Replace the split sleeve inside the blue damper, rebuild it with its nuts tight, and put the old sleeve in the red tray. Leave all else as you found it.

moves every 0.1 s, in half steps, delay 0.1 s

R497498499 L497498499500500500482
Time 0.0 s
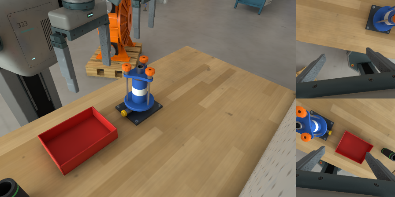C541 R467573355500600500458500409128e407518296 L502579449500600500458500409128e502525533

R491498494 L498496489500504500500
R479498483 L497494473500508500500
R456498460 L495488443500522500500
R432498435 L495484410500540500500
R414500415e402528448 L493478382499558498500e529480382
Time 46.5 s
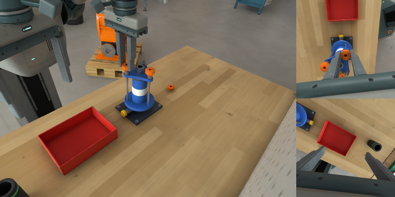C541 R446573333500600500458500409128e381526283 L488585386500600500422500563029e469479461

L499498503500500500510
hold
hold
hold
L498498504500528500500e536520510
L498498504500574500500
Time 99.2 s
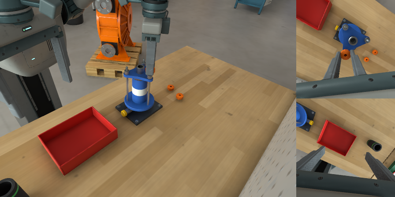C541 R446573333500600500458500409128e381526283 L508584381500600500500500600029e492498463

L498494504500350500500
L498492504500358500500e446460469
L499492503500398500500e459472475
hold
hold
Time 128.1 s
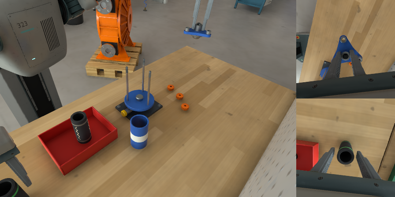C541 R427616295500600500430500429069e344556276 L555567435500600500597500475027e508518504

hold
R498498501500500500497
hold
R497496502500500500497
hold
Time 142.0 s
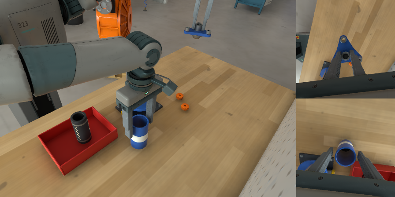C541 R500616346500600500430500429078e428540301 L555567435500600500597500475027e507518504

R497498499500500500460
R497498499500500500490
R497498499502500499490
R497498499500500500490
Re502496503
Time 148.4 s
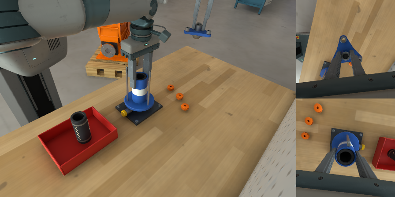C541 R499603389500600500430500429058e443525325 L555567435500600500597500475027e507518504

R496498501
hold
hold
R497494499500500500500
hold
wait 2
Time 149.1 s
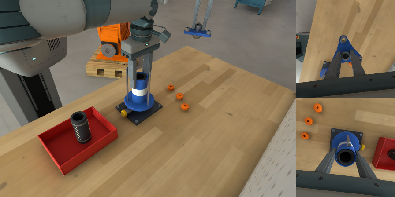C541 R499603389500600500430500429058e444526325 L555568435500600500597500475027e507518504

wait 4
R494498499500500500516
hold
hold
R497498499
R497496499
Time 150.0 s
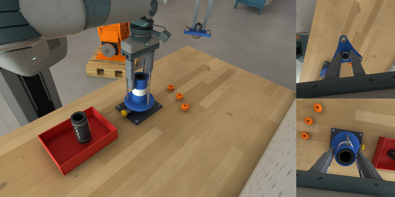C541 R499603389500600500430500429074e444525325 L555567435500600500597500475027e507518504

R497484499
R496466501
R496438501
R496414498
R496398498
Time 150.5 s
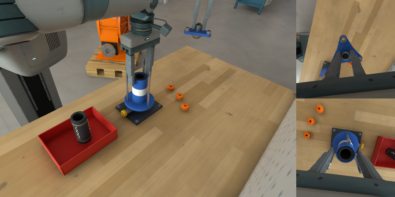C541 R499597389500600500430500429074e443523325 L555567435500600500597500475027e507518504

R491394494e478452510
R476402475
R459412453 L493492497
R438432426 L482492488
R424450412 L466490475
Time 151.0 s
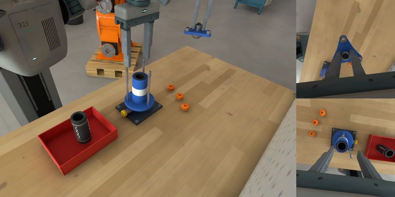C541 R495577384500600500430500429074e437514325 L555567435500600500597500475027e507518504

R415466403e415494417 L444490456
R412476398500500500500e410500416 L424488440
R412484398e407508418 L411490432
R412490398e406518421 L405490427
R412494398e404524425 L404492425
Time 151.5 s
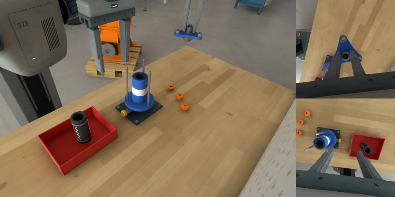C541 R478571364501600500430501429074e418512307 L542567424500600500597500475027e507515501

R412496398e402526429 L405492427
R412500398e399532433 L404494425
R413502399e398536438 L405494427
R415502403e400540444 L405498427
R420502409e408538453 L406500428
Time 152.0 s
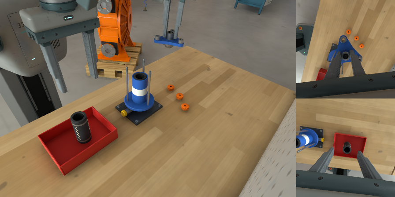C541 R461571341501600500430501429074e396517292 L522567408500600500597500475027e505511492

R436502430e426532465 L406504428
R455502451 L407508430
R477502477 L413518435
L427528445
R498498501 L451538466
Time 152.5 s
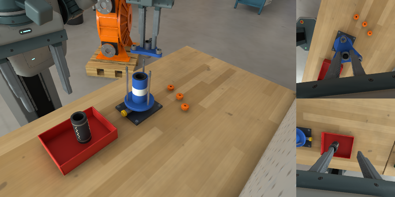C541 R450572328500600500430501429074e380524284 L503569392500600500597500475027e502507479

L474542483
L491538497e509516492
L497530502e507512496
hold
L498504504
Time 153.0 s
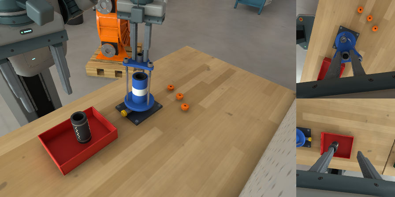C541 R450572328500600500430500429074e380524284 L499579388500600500597500475027e503510474

hold
hold
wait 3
R500498507 L500494507
hold
hold
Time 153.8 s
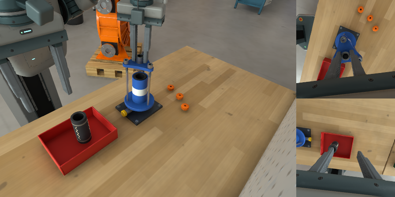C541 R450572329500600500430500429074e380524284 L499579389500600500597500475027e503510474

L501494504
hold
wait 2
L498496504
L498500504
L498504504
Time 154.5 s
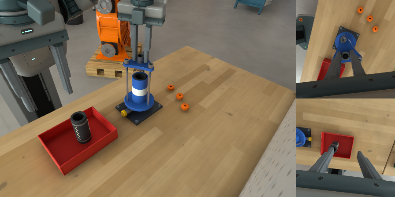C541 R450572329500600500430500429074e381524284 L499579389500600500597500475027e503510475

L498506504
L498508504
L498508504
L499508503
L498508501
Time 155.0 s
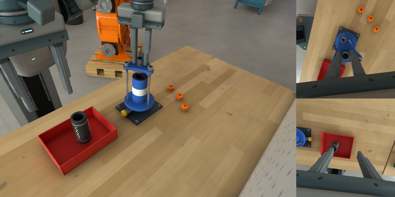C541 R450572329500600500430500429074e381524284 L499582389500600500597500475027e504511475

L498508501
L497510502
L498510504
L498510504
L499508506
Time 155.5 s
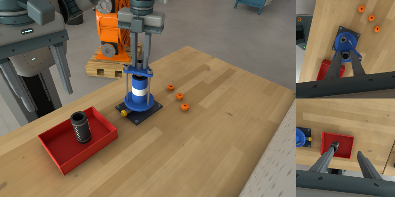C541 R450572329500600500430500429074e381524284 L499585389500600500597500475027e504513474

L498508504
L499508503
L498508501
L499508503
L498508504
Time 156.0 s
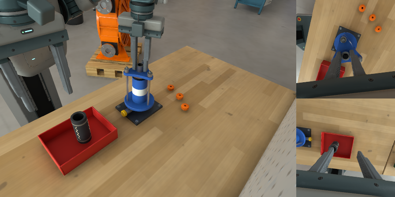C541 R450572329500600500430500429074e381524284 L499588389500600500597500475027e505514474

L498508504
L498504504
hold
hold
L499494503
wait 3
L498498504500500500512
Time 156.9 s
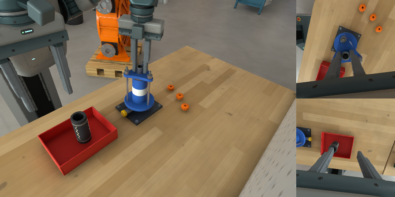C541 R450572329500600500430500429074e381524284 L499590389500600500597500475027e506515474

hold
hold
L499500503
hold
L499490503
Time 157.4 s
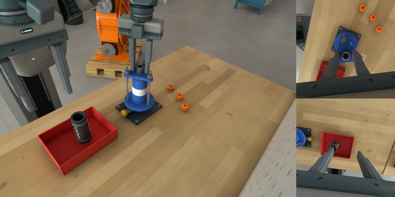C541 R450572329500600500430500429074e381524284 L499590389500600500597500475039e506515474

L499476503
L499448503
L504422502499498498531
L528410503499492498500
L559416501500486500500
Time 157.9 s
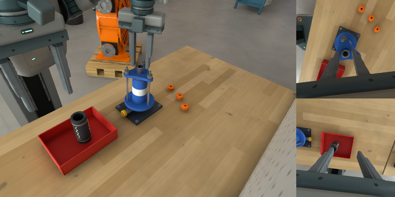C541 R450572329500600500430500429074e381524284 L500583389500600500597500475044e504512475

L593446502500480500500
L615480502500478500500e506514484
L623516504500476500500e514530481
L622542502500476500500e519540478
L610566503499476498500
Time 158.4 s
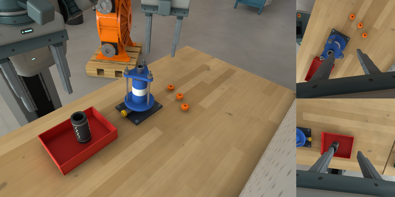C541 R450572329500600500430500429074e381524284 L518573389499600500599501488070e504512473

L600584502501476497500
L586600502501476497500
L573610501501476497500
L559618501499476498500
L547622502499476498500
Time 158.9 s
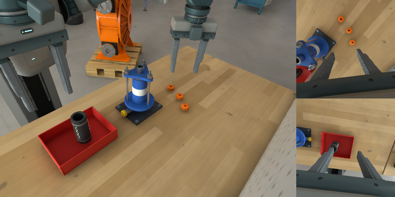C541 R450572329500600500430500429074e381523284 L539591389499600501600501506070e509524469

L533624502499476498500
L521622503499478498500
L511604502499484498500e513554491
L505578504e509540492
L501544502499496498500
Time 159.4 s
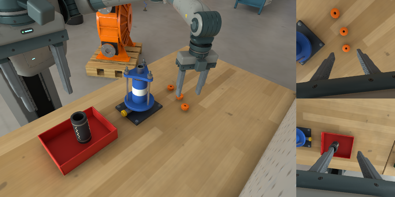C541 R450572329500600500430500429074e381523284 L546617389500600500597500522070e514538468

L499520503
hold
hold
L499508503500500500476
L499520503
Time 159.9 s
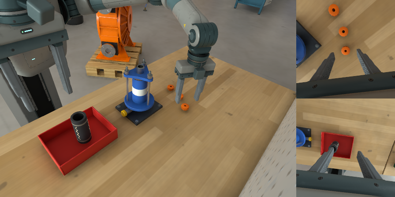C541 R450572329500600500430500429074e381524284 L547623389500600500597500524070e514540468

L499536503
L499544503
L498542504
L498532504
L499518503
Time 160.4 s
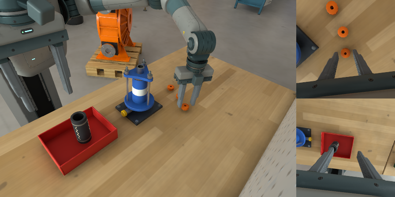C541 R450572329500600500430500429074e381524284 L547630389500600500597500524046e515544467

hold
L499502503
hold
L498500501500500500460
L498498501500500500460
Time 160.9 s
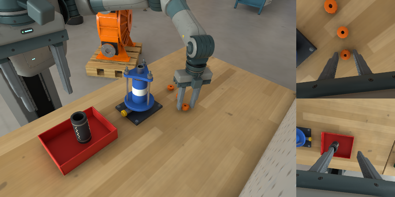C541 R450572329500600500430500429074e381524284 L547633389500600500597500524046e515546467

L498498501500500500466
hold
hold
L498498504
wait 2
L499498503
hold
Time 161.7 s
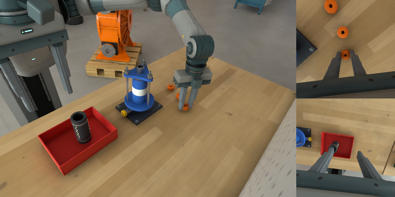C541 R450572329500600500430500429074e381524284 L547633390500600500597500524029e515546467

L499490503
L498474501
L497444502500486500500
L497410502500460500500
L491382501500426500500
L486366500500398500500e474416493
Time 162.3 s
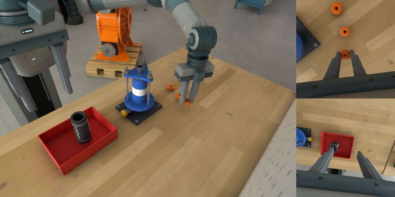C541 R450572329500600500430500429074e381524284 L547623389500600500593500536029e514542467

L474362498500380500500e468410492
L466362496500372500500e463406491
L452368494500368500500e459408489
L442372493500368500500e453408488
L429382487500368500500e446408488
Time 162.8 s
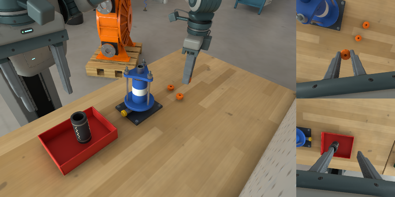C541 R450572329500600500430500429074e381523284 L540595388501600500531500595029e508522467

L416390486499368503500e441408484
L401408482499368503500
L388426481499370503500
L386456480501378502500
L392492483501394502500
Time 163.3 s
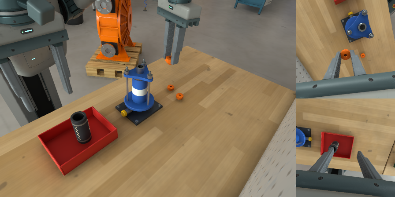C541 R450572329500600500430500429074e381524284 L521574384500600500439500580029e495501465

L415522488501418502500
L447540492498452501500
L474538498498478501500
R501498504 L492526503
hold
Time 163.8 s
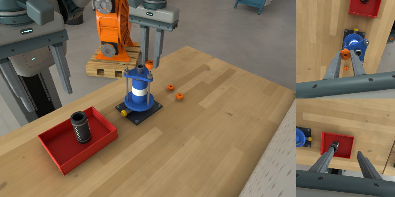C541 R450572329500600500430500429074e381523284 L507579381500600500411500545029e486493462

hold
hold
hold
hold
L501502502
L501506502
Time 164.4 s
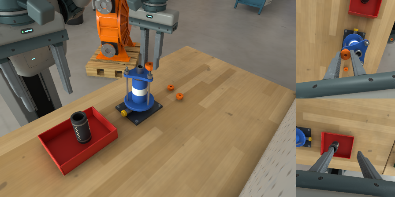C541 R450572329500600500430500429074e381523284 L507580381500600500410500545029e487493462

L498510501
L498510501
L498512504
L498512504
L498514504
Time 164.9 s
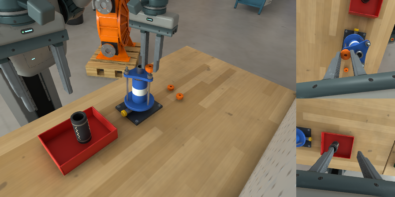C541 R450572329500600500430500429074e381523284 L508582381500600500410500545029e487494462

hold
hold
L497500502
hold
hold
L497500502500548500500
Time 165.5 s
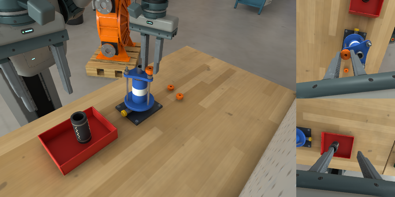C541 R450572329500600500430500429074e381523284 L508584381500600500410500545029e488494462

L497500502500598500500
L497500502500636500500
L498500504500648500500e544550511
L499500503498650501500
L499500503498650501500
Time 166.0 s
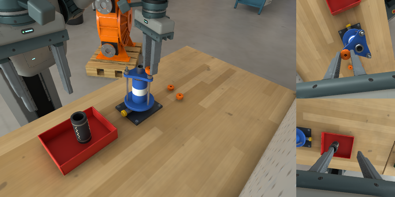C541 R450572329500600500430500429074e381524284 L508584381501600501455500589029e494500464

L498500501498650501500
L498500501500650500500e536550503
L498500501500652500500
L498500501500652500500
L498500501500650500500
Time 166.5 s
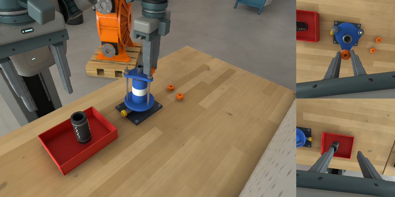C541 R450572329500600500430500429074e381523284 L508584381500600500559499581029e501510466

L498500501500650500500e523546499
L498500501500650500500
L498500501500652500500
L498500501500650500500
L498500501500650500500e516538494
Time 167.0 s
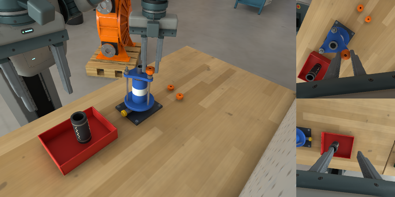C541 R450572329500600500430500429074e381524284 L508584381500600500599500485029e506519466

L498500501500650500500
L498500501500652500500
L498500501500652500500
L498500501498650501500e513536494
L498500501498650501500
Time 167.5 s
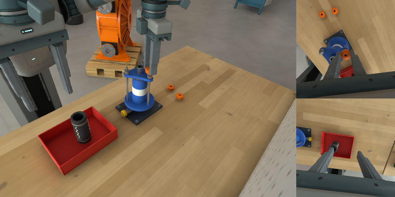C541 R450572329500600500430500429074e381524284 L507584381500600501531500405029e509527465

L498500501500644500500
L498500501500616500500
L498500501500580500510
L498500501500542500500
hold
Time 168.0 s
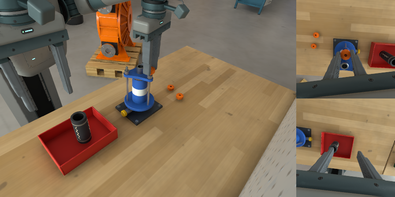C541 R450572329500600500430500429074e381524284 L507584381500600500443500418039e511532464

hold
L499498506498494501500
L501498504498452501500
L499496503500404500500e493480504
L499496503500368500500
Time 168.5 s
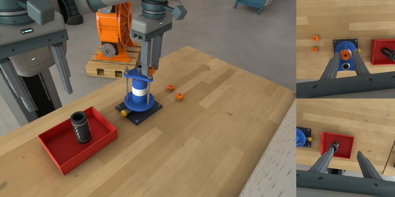C541 R450572329500600500430500429074e381524284 L507584381500600500442500419039e511533465

L498496504500354500500
L498498504500352500500
L499498503500352500500e488468503
L499498503500352500500
L499496503500350500500
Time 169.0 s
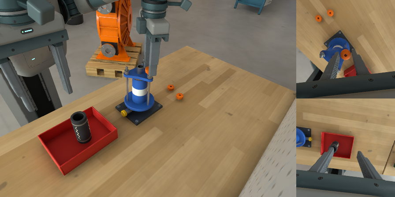C541 R450572329500600500430500429074e381524284 L507584381500600500539500408039e509527465

L498496504498350501500
L499496503497350499500e485466503
L499498503500352500500
L499498503500352500500
L497498502500352500500e478462496
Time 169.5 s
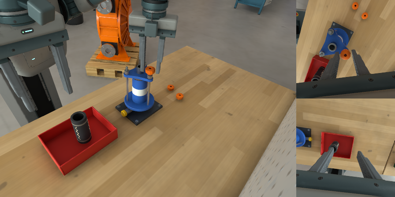C541 R450572329500600500430500429074e381524284 L508584381500600500600500492039e506519466

L499498503500350500500
L499498503500350500500
L499498503500350500500
L498498504500352500500e471458493
L498498504499352498500
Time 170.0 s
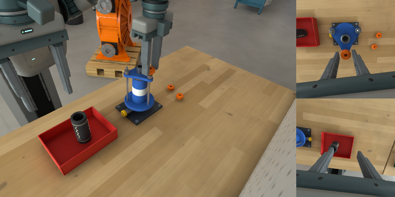C541 R450572329500600500430500429074e381524284 L508584381500600501552500585039e501510466

L498498504499350498500
L499498503500350500500
L499498503500350500500
L499498503500358500500e458458477
L499498503500386500500
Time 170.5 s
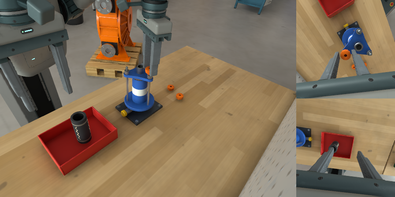C541 R450572329500600500430500429074e381524284 L507584381500600500448500585039e494500464

L497498502500424500461
L499498503500460500500
hold
hold
L499498503500508500500
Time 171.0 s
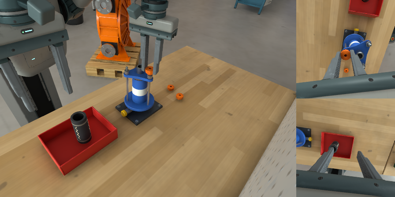C541 R450572329500600500430500429074e381523284 L508584381500600500411500545029e488495461

L499498503500548500500
L499498503500596500500
L499498503500632500500
L499498503498644501500
L499498503498648501500
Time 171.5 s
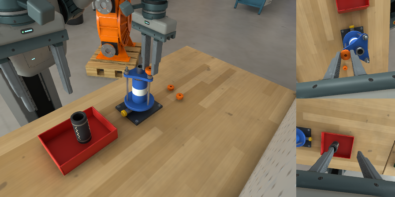C541 R450572329500600500430500429074e381524284 L507584381500600501438500578029e492499463

L499498503498648501500e537548509
L499498503500648500500
L499498503500648500500
L499498503500648500500
L500496500500648500500
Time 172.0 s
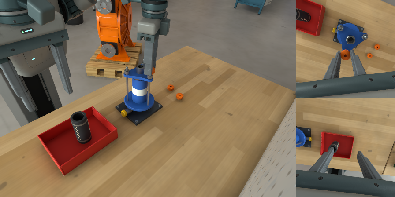C541 R450572329500600500430500429074e381524284 L507584381500600501540499592029e500509466

L500496500500648500500e524544500
L500496500500648500500
L500496500498648501500
L498496501498650501500
L498496501498650501500e517536496
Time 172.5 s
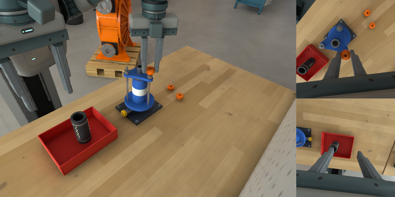C541 R450572329500600500430500429074e381524284 L507584381500600501600500507029e505518466

L498496501500648500500
L498496501500648500500
L498496501500648500500
L498496501500650500500
L498496501500648500500
